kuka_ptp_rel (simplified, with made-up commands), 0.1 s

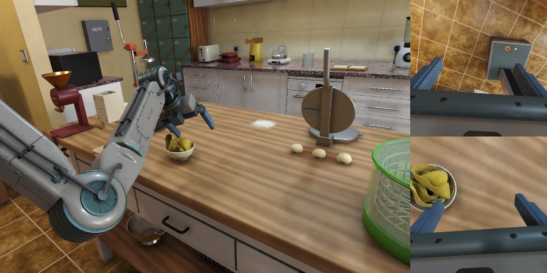R joints 11 39 108 24 -84 0, 595 -481 133, 54 -20 -81, 8 -95 29, 110. L joints -19 144 123 130 -47 26, 451 378 335, 0 0 -100, 0 -100 0, 110. Torso joints 858. Camera -95 -826 427, 84 38 -38, 38 -92 -6

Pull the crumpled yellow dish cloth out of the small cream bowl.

R: PTP_REL {A1 2.16, A2 -1.71, A3 -1.04, A4 1.32, A5 -3.47, A6 3.70}
